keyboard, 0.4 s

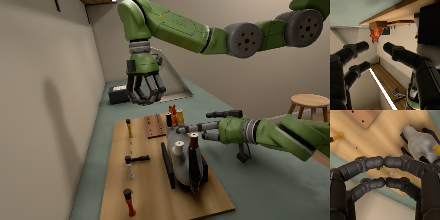R -78 202 543, -2 99 -12, 83 -5 -56, 0, tips 19 -8 130, 18 5 130, -18 7 130, -18 -8 130. L 85 279 526, -60 21 77, -80 -6 -60, 21, tips 18 4 145, 18 -33 147, -18 -33 146, -18 109 122. Base. Camera 359, -5 38 92, 99 12 0

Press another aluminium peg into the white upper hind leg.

R> d8 r40 s4 k3 q24 j4
